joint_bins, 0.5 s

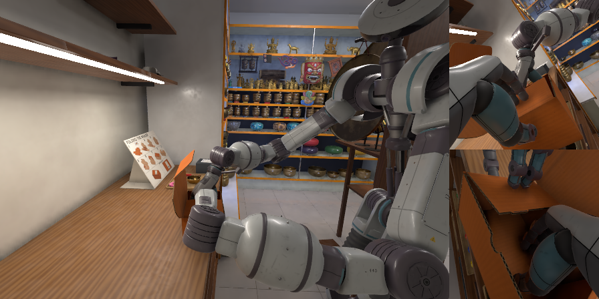R joints 50 28 -54 94 45 -61 4, 687 -2 863, 0 0 -100, 71 71 0, 49, tips 21 24 153, 29 93 154, 6 93 154. L joints 32 22 -8 85 96 -79 -74, 665 133 937, 11 -61 -78, -12 77 -62, 48, tips 21 -23 153, 30 -91 154, 6 -93 154. Torso joints 554. Base. Camera 601 792 1316, 1 -98 -22, -100 -2 3

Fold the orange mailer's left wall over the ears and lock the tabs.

128 128 128 128 128 128 128 113 128 128 128 129 129 128 128 129 129 153 138 87 138 74 119 166 108 128 128 128 128 126 129 128 128 128 128 128 128 128
